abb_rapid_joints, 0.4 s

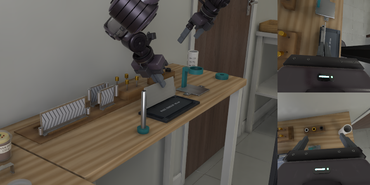R joints -15 68 -20 120 -24 -43 -93, 442 -310 188, 58 -3 -82, -5 -100 0, 110. L joints 32 26 -63 78 -60 -11 -150, 378 -19 80, -16 -57 -81, -98 -1 19, 3. Torso joints 916. Base. Camera -309 1037 503, 56 -75 -34, -80 -60 2
T_ROB_R: MoveAbsJ [-14.9,68.4,-19.8,120.0,-23.5,-43.3,-92.9], vmax, fine, tool0;
T_ROB_R: g_MoveTo 110.0;
T_ROB_L: MoveAbsJ [32.2,25.9,-63.5,78.1,-59.8,-11.4,-150.4], vmax, fine, tool0;
T_ROB_L: g_MoveTo 2.5;
Set_torso [915.9];
Set_base [0.0,0.0,0.0];

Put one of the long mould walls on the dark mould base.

T_ROB_L: MoveAbsJ [32.1,25.2,-64.0,76.5,-58.9,-11.1,-151.5], vmax, fine, tool0;
T_ROB_L: g_MoveTo 0.0;
Set_base [-0.1,0.1,0.0];
